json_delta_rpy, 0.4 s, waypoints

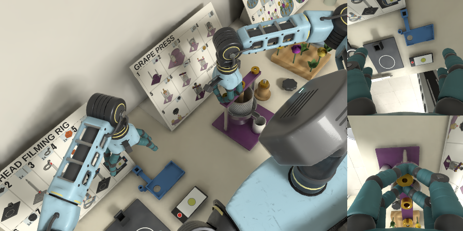R 432 -96 215, 0 0 -100, 98 22 0, 0, tips 19 0 128, 19 7 131, -19 0 128, -19 -6 131. L 401 255 253, 0 0 -100, 0 -100 0, 112, tips 19 66 131, 19 -66 131, -19 -66 131, -19 66 131. Base. Camera -52 271 1014, 53 -20 -82, -51 -85 -13

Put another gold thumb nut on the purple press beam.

{"right": {"position": {"x": 0.0, "y": 0.8, "z": -4.6}, "thumb": {"thumb_x": -0.5, "thumb_y": 10.0, "thumb_z": -5.6}, "index": {"index_x": 0.0, "index_y": -22.9, "index_z": -13.5}, "middle": {"middle_x": 0.0, "middle_y": -14.9, "middle_z": -8.9}, "ring": {"ring_x": 0.0, "ring_y": 21.7, "ring_z": -13.5}}, "left": {"position": {"x": 0.0, "y": 0.2, "z": -0.1}}, "base": {"forward": 0.1, "left": 0.0, "turn_left": 0.0}}
